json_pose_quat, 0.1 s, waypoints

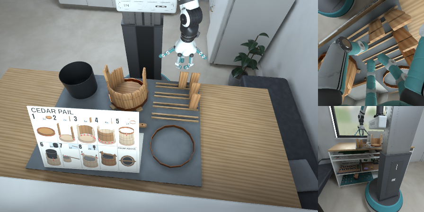R 450 254 1031, -1 -2 -100, 100 1 -1, 28, tips 0 -22 146, 112 -36 129, 13 18 146, -13 18 147, -111 -36 131. Base. Camera 1164 150 1704, -56 -1 -83, -3 100 2
{"arm": {"position": [0.450, 0.254, 1.031], "rotation": [0.002, 0.704, 0.710, -0.008], "gripper": 0.028, "thumb": [0.000, -0.022, 0.146], "index": [0.112, -0.036, 0.129], "middle": [0.013, 0.018, 0.146], "ring": [-0.013, 0.018, 0.147], "little": [-0.111, -0.036, 0.131]}, "base": [0.000, 0.000, 0.000]}

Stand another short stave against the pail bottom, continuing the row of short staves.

{"arm": {"position": [0.451, 0.270, 1.006], "rotation": [0.000, 0.722, 0.692, -0.003], "middle": [0.012, 0.018, 0.146], "ring": [-0.013, 0.018, 0.146], "little": [-0.113, -0.037, 0.129]}}
